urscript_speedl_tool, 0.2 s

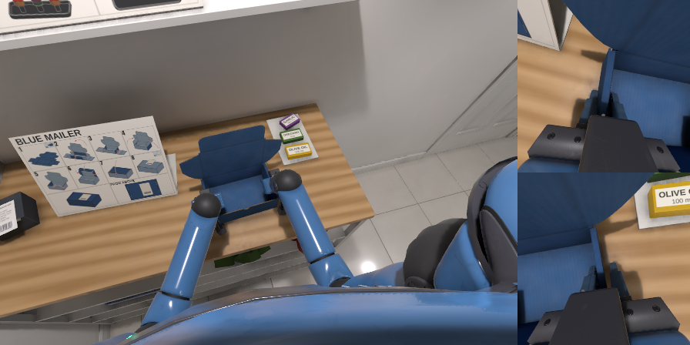R 45 814 445, -16 87 47, 95 0 32, 24. L -172 813 371, -16 87 47, 95 0 32, 24. Base. Camera 860, 0 86 52, 100 0 0

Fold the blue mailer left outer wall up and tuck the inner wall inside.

speedl(in_tool([0.012, 0.027, -0.233, 0.07, -0.01, -0.12]), a=5) # right
rq_move(80) # right
speedl(in_tool([0.002, -0.037, -0.249, 0.00, 0.00, 0.00]), a=5) # left
rq_move(154) # left
set_base([0.002, 0.000, 0.00])
